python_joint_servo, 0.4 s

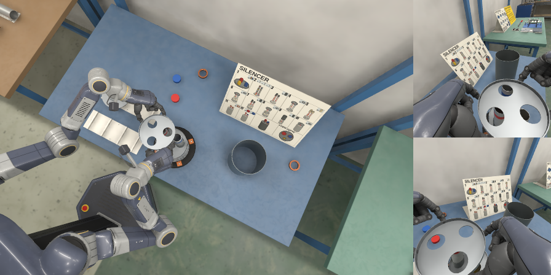R joints 53 49 -51 126 26 -107 78, 479 -247 305, 35 35 -87, 71 -71 0, 53, tips 16 1 124, 15 93 125, 6 44 74, -10 40 66, -22 39 60. L joints -26 69 7 49 30 -90 -6, 566 -160 302, -36 -34 -87, -71 71 1, 51, tips 11 -3 124, 12 -92 125, 7 -45 62, -10 -43 56, -22 -42 51. Torso joints 588. Base. Camera 433 -456 1260, 16 8 -98, 46 -89 1
right.servo_j([0.921, 0.850, -0.883, 2.194, 0.460, -1.863, 1.356])
right.gripper.move(0.053)
right.move_thumb(0.016, 0.001, 0.124)
right.move_index(0.015, 0.093, 0.125)
right.move_middle(0.006, 0.044, 0.074)
right.move_ring(-0.010, 0.040, 0.066)
right.move_little(-0.022, 0.039, 0.060)
left.servo_j([-0.458, 1.196, 0.131, 0.863, 0.520, -1.564, -0.097])
left.gripper.move(0.051)
left.move_thumb(0.011, -0.003, 0.124)
left.move_index(0.012, -0.092, 0.125)
left.move_middle(0.007, -0.045, 0.062)
left.move_ring(-0.010, -0.043, 0.056)
left.move_little(-0.022, -0.042, 0.051)
torso.move(0.588)
base.move(0.000, 0.000, 0.000)

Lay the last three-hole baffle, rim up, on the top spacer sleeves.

right.servo_j([1.052, 0.777, -0.886, 2.166, 0.477, -1.759, 1.232])
right.gripper.move(0.037)
right.move_thumb(0.025, 0.017, 0.125)
right.move_index(0.017, 0.078, 0.126)
right.move_little(-0.021, 0.039, 0.060)
left.servo_j([-0.520, 1.218, 0.117, 0.761, 0.508, -1.451, -0.081])
left.gripper.move(0.036)
left.move_thumb(0.020, -0.020, 0.125)
left.move_index(0.015, -0.074, 0.125)
left.move_ring(-0.010, -0.042, 0.057)
torso.move(0.587)
